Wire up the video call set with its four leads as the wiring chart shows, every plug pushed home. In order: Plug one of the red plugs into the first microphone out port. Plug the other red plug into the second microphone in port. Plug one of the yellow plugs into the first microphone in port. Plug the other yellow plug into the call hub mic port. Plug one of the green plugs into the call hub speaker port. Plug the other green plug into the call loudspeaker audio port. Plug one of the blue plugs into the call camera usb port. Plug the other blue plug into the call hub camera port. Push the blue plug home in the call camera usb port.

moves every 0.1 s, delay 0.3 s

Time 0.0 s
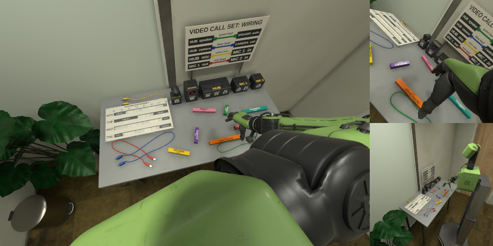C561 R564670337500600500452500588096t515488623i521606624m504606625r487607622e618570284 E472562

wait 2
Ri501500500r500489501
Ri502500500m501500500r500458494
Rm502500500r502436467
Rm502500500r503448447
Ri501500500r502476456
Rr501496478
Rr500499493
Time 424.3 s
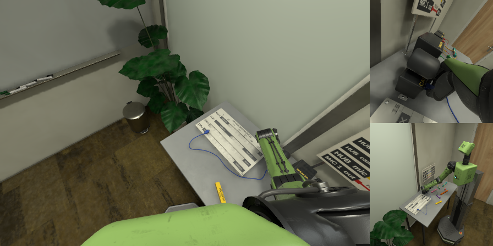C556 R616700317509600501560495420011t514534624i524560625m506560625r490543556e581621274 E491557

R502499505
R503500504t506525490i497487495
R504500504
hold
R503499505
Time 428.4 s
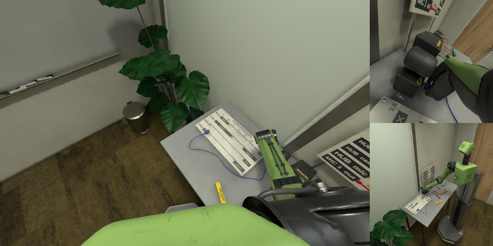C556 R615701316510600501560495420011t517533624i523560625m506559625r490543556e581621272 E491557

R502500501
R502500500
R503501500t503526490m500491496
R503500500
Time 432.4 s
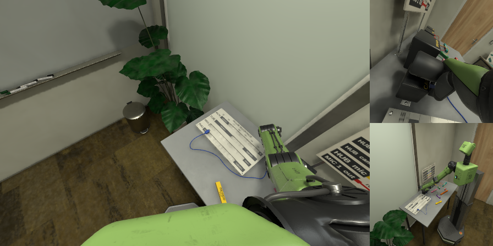C556 R619701320510599495543491410009t511536623i527558625m510562626r490543556e579615290 E491557

R508498507503491500500
R506499506503492500500
hold
R506499507
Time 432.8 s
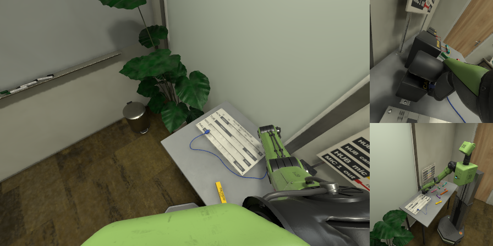C556 R618701319510599497548492413009t511536623i527558625m510562626r490543556e580618285 E491557

hold
hold
R502498505501497500500
R498498502
R496498500
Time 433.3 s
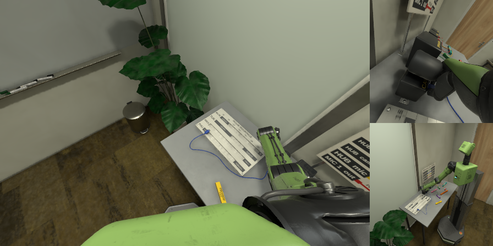C556 R618701318511599498550493414009t512536623i527558625m510562626r490543556e580619282 E491557

R495498500500498500500
R495499500
Rt514539479i491485493m494475487
hold
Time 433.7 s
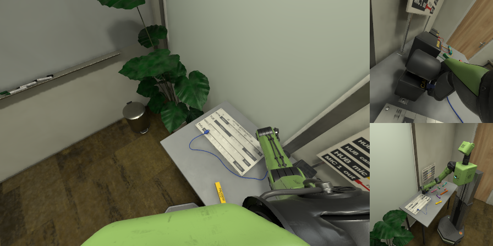C556 R616701317511599499552493415008t509536623i529556625m510562626r490543556e579620278 E491557

R501500499
Rt518538479i495483491m496474486
hold
R495500497500501499500t517533484i498484492m497478488
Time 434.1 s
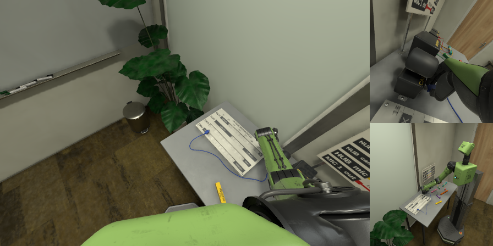C556 R615700317511599498552493415008t505537622i524556625m508562627r490543556e579620277 E491557

R488500491499503499500t514529487i501484494m499481490
R479501487499505498500t508527488i501485494m498484492
R473504486499506498500t505525490i498487495m495486493
R477508489500506499500t504523491m497487494
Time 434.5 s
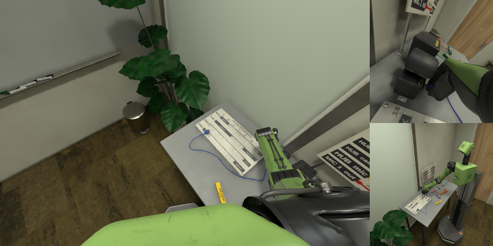C556 R614700316512599498551492415010t513535623i522560625m510560626r490543556e579621275 E491557

R488513494500506500500t504522491i499487495m498488494
R498514499500505500500t503522492i499488496m498489495
R500511501t503521492
R500506501i499489496
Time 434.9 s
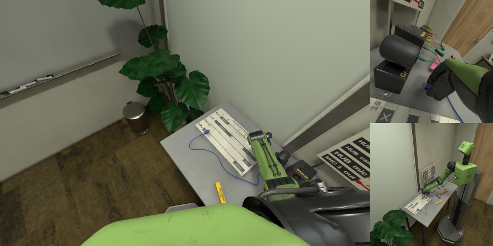C556 R605703311514599496544491411011t514534624i523560625m507560626r490543556e575624273 E491557

Rt502520493i499490497m500490496
R500500500500500500500
Rt502520493
Rt502520493i498491497
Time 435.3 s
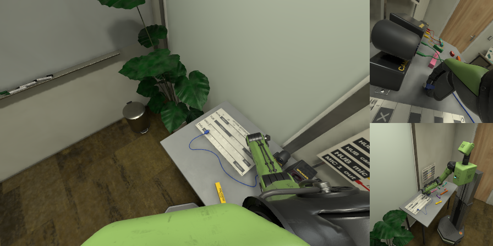C556 R605707310513599496541491409011t513534624i524560625m506560626r490543556e573623275 E491557

Rt502515496i498494498m499492497
Rt502504499i499498499m500498499
Rt501498500i500501500m500501500
Rt501497500i501502500m500503500
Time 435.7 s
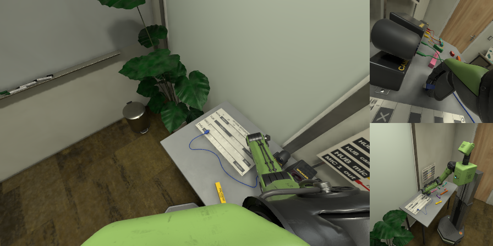C556 R605707311513599496541491409010t510535623i525559625m507560626r490543556e573623276 E491557

Rt501497500i501503500m500504500
Rt501496500i500504500m500504500
Rt502493500i500508500m500507499r500498504
Rt503494500i499507500m499505499r500497506
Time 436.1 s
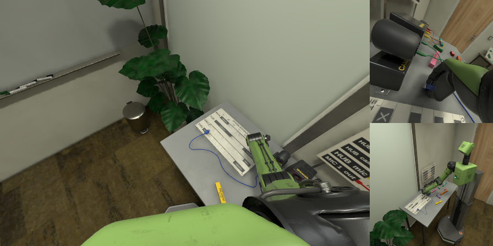C556 R605707311513599496541491409016t511531624i525561626m507563626r490543556e574623276 E491557

Rr500498508
hold
Rr500500504
hold
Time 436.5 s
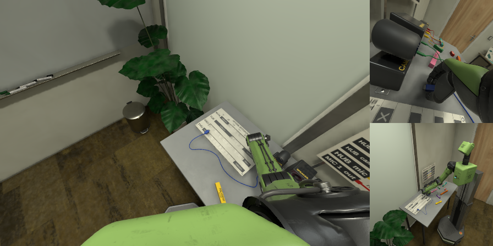C556 R605707311513599496541491409029t513525624i524569625m507569625r490540560e574623276 E491557

Rr500500502
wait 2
R500501499501493503500
R500502498502486506500
R499501497502483506500
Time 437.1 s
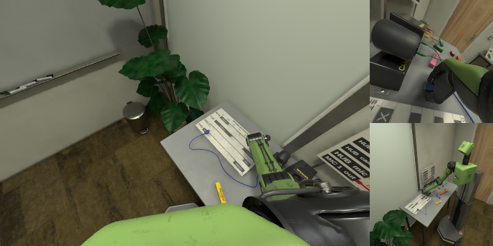C556 R605707311513599496541491409031t514524624i524570626m506570625r490540566e574623276 E491557

R498500497501483506500
R497500497501484506500
R497500498501486505500
R498500499501491503500
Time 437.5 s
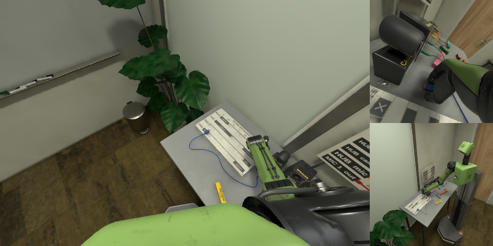C556 R604707310506600500558496419031t514524624i524570626m506570625r490540566e576625266 E491557

hold
R500500500500500500500
hold
hold
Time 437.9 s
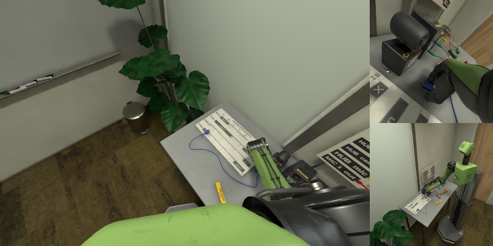C556 R603707309500600501572501430031t514524624i524570626m506570625r490540566e578625261 E491557

R500500501498502500500
R500500502496503500500
R499500503496503500500
R499500502497503500500
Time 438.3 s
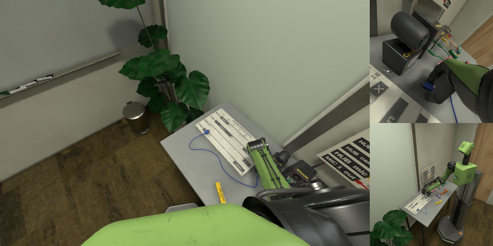C556 R604707309500600501571501430031t514524624i524570626m506570625r490540566e577625262 E491557

R499499501498502500500
hold
hold
hold
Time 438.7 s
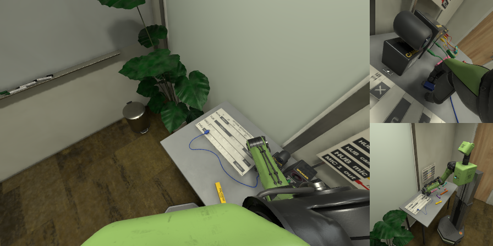C556 R603707310499600496568497426031t514524624i524570626m506570625r490540566e576625267 E491557

R500500500t501503501i500495500m500496500
Rt501504501m500495500
Ri500494500m500495500
Rt500506500i500494500m500495500
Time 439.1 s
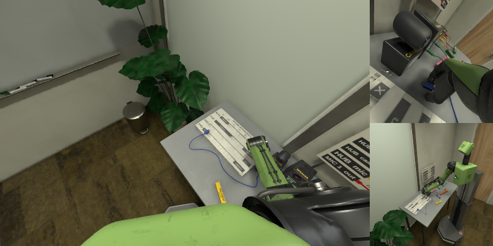C556 R603707310499600495568497426029t514524624i524569626m506569625r490540566e576625267 E491557

Rt500506500i500494500m500495500
Rt500506500i500494500m500495500
R500500500t500501500i500499500m500495500
Rt500503499i499498499m500499500
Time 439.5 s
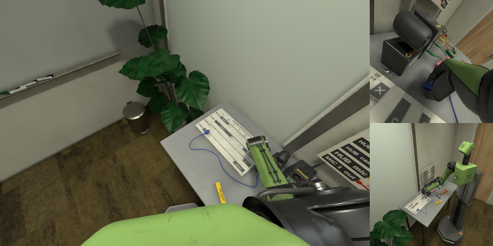C556 R603707310499600495568497426016t515530625i524561626m506562625r490540566e576625267 E491557

Rt501511497i499494498m500497498r500500499
Rt502520494i498491497m499494497r500500497
Rt503524491i498488496m499490495
Rr500500497
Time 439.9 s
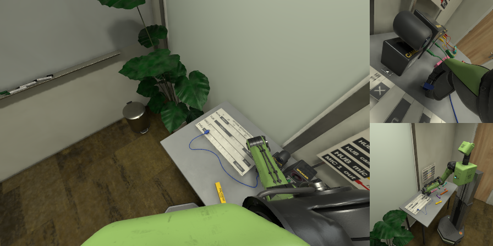C556 R603707310499600495568497426014t515531625i524560626m507560626r490540566e576625267 E491557

Rt503522492i498487496m499489495r500500497
hold
Rr500500497
R500499500
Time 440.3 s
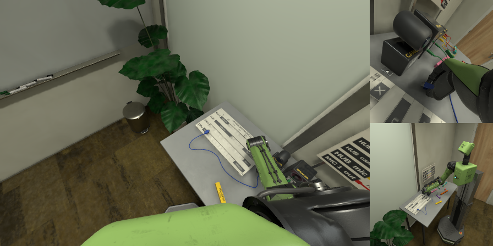C556 R603707310499600495568497426012t514533624i524560626m506560625r490540562e576625267 E491557

R499495499r500501497
R498490498499499499500
R495483497
R493478495499499498500r500501498
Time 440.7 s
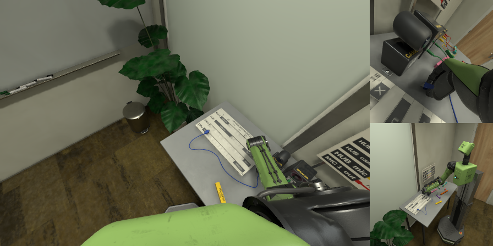C556 R603706310500600495568497426011t514533624i524559626m505560625r490541559e576625266 E491557

R493480495
R493485495500500499500
R496492497
hold
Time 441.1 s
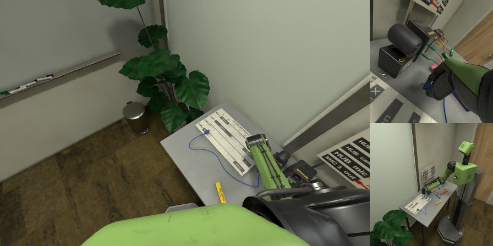C556 R601698308502600494569495427011t514533624i524559626m505560625r490542556e578625261 E491557

R500500500
hold
R500500500500500500500 B500500502
B500500511
B500500526
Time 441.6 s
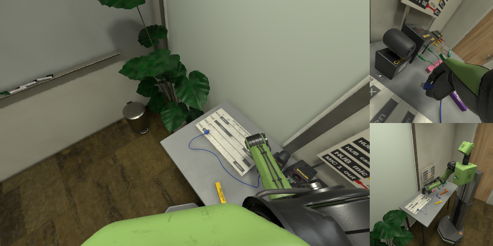C556 R600696307503600494568494427011t514533624i524559626m505560625r490542556e578625259 E491557

B500500537
B500500535
B500500521
R500500499
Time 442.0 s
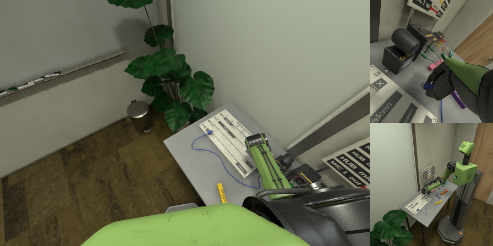C556 R600696307503600494569494427011t514533624i524559626m505560625r490542556e578625259 E491557

hold
hold
hold
hold
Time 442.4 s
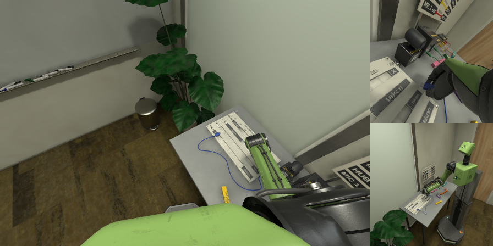C556 R600696307503600494568494427011t514533624i524559626m505560625r490542556e579625259 E491557

R504499494503505495500
R509498486507509491500
R513500482509511489500
R513504481510511490500
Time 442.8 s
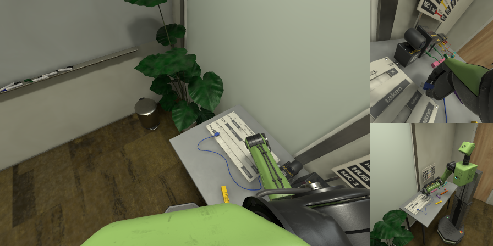C557 R601696306505600496566493425011t514533624i524559626m505560625r490542556e579625258 E491557

R512507482511510490500
R511508484510509491500
R508506489507507494500
R505503494504504497500
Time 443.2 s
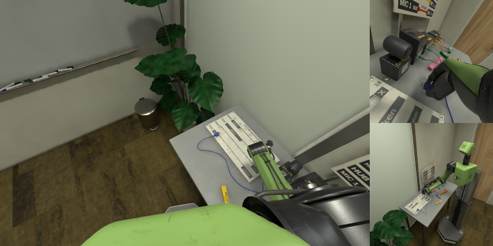C556 R607698299520597509553497415011t514533624i524559626m505560625r490542556e582624249 E491557

R502501498502501499500
hold
R499500500500500500500
Ri497487494m500490495r500501500
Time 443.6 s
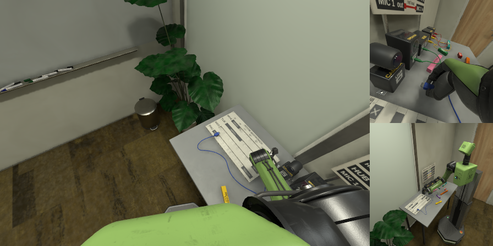C556 R610699296527595515547501411011t514533624i524559626m505560625r490542556e583624246 E491557

hold
hold
hold
hold
hold
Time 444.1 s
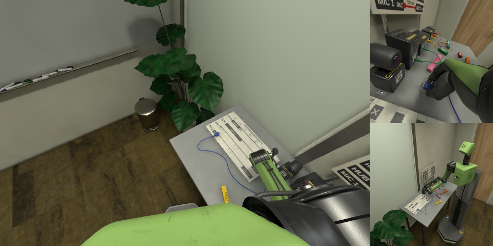C556 R609699296527595515546501411011t514533624i523559625m506560625r490543556e583624246 E491557

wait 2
R512501508499498500500
R524502515498496500500
R526503516499497499500
R522502513
R516501509
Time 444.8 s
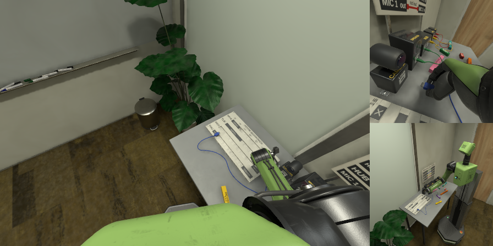C556 R615700299527595514549499413011t514533624i523559625m506560625r490543556e585623250 E491557

R510500505499500500500
R505499503
hold
hold
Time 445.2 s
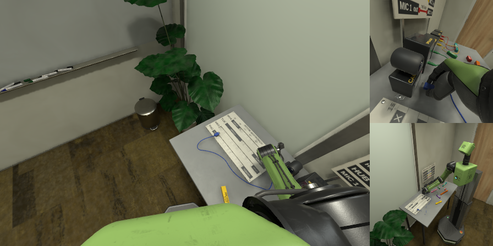C556 R622701304527595513550498413011t514533624i523559625m506560625r490543556e586622256 E491557

hold
R501499500t502524491i498486495m500489495
R503499501t503526490i498485495m500488495
R504500501t503527489
R503500501500500500500m499487494
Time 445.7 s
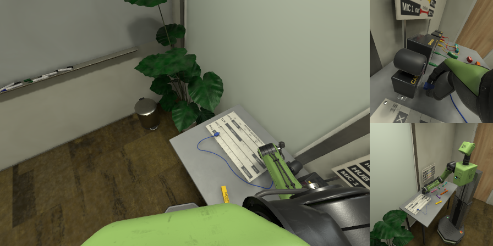C556 R622701304527595513550498413011t514533624i523559625m506560625r490543556e586622256 E491557

R502500502i497485494
R502499502
R502499501
R503499501
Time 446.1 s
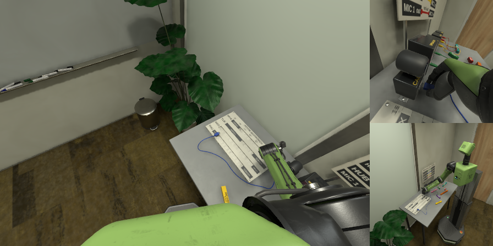C556 R624701305528595513550497413011t513533624i524559626m507560625r490543556e586622257 E491557

R503500502
Rt507527489
hold
hold
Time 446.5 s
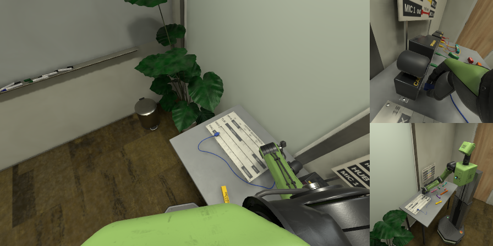C556 R624701305528595513550497413011t512533624i523558625m507560625r490543556e587622258 E491557

R502499503500504499500t509537481i496480491m498481489
R501499504500507498500t510541478i496478490m498479488
R501499505499509498500t511542477i497477489m498478488
R501500504499509498500
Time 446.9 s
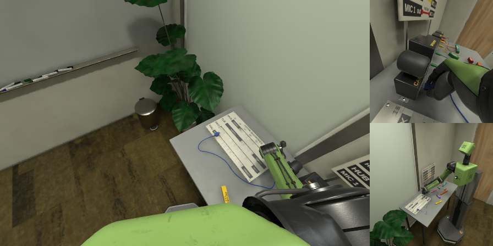C556 R624701305528595512548497412011t512533624i522558625m507560625r490543556e586622259 E491557

R502499505500507498500t511542477
R503499505500504499500i494479490
R504499505500502500500
R503499505t512542477i494479490m497477487
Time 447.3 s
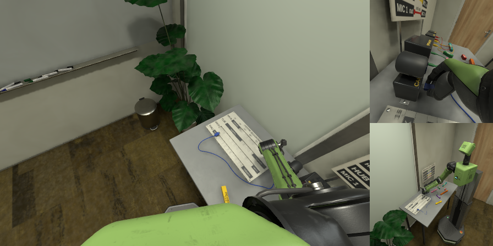C556 R624701306532595507537494407010t512534624i526557625m508560625r490543556e584622265 E491557

hold
hold
R502499502501498500500t513541478m498478488
R501499501502496500500t513538481i496480491m498479489
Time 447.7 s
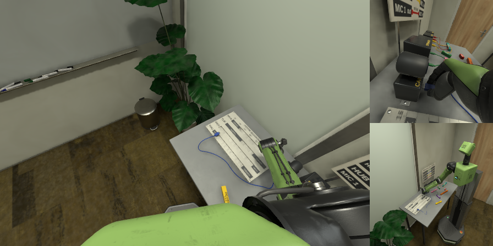C556 R624701306532595505535493407010t511534624i523558625m507560625r490543556e584622266 E491557

R500500498502494501500t513537482i496481492m498480490
R500500496501492501500t512535483i497482492m500482490
R500500496501493501500t510535484m498483491
R500500497501495501500t507534484
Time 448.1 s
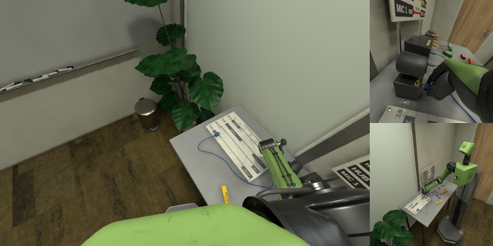C556 R623700305531595509540495409011t514533624i521558626m507559625r490543556e585622262 E491557

Rt506534485m496485492
R500500500t502533485m502490495
Rt500533486m503493497
Rt499533486i498481492m501492496
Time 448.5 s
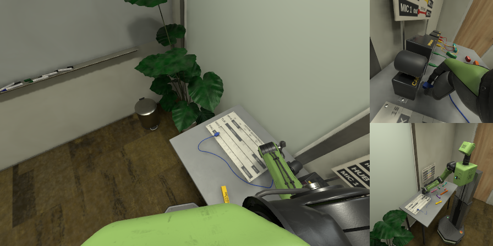C556 R623701304529595512547497412009t521533625i522560626m502554623r490543556e586622258 E491557

Rt498532486m500491495
Rm500490495
hold
R498499499500498500500t497528488i498484493m500492496
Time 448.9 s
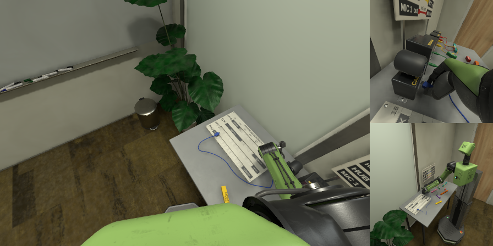C556 R623701304529595512547497412010t520533625i523560626m505556624r490543556e586622258 E491557

R493499496499494502500t496524491i499486495m500493498
R489499492498491504500t495522492i499487495m500494498
R488500491498490504500t497520493i498488496
R489501491498490504500t499518493i497490496m500490495
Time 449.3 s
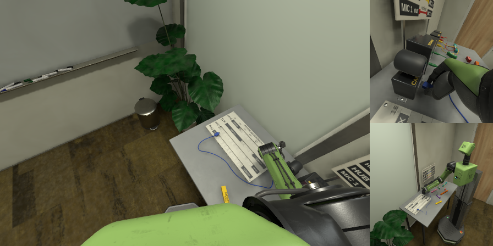C556 R622700303527596512551497414011t518533625i524559626m505559625r490543556e586622255 E491557

R488502491498490504500t500513496i498493498m500491496r500500499
R488502493498491504500t501512497i499494498m500492496
R489502495498491505500
R489502497498490505500
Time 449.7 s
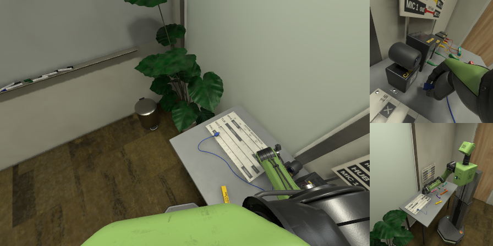C556 R617701300519597513563498423012t513532624i524558625m505561626r490543556e587622248 E491557

R488502496498490505500i498495498m501493497
R489502496498491505500
R492503496498490504500
R495503497499490504500
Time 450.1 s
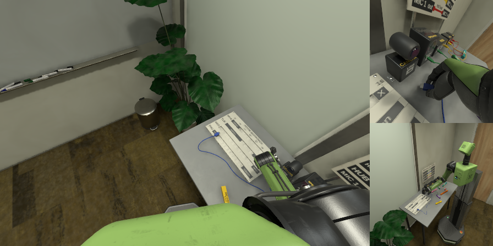C556 R611702298510599512574500433012t513532625i524557625m506560625r490543555e587622243 E491557

R496503497499490503500
R496503497498490503500
R497503498498490503500
R498503498498490503500
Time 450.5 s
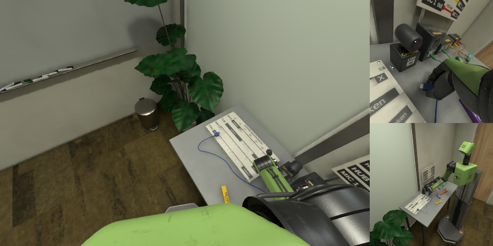C556 R609703296503599510583504444012t513532625i524557625m507560625r490543555e587621239 E491557

R498503498498490503500t502513496i499496499
R498503499498490503500
R500503499498490502500
R501503500498490502500
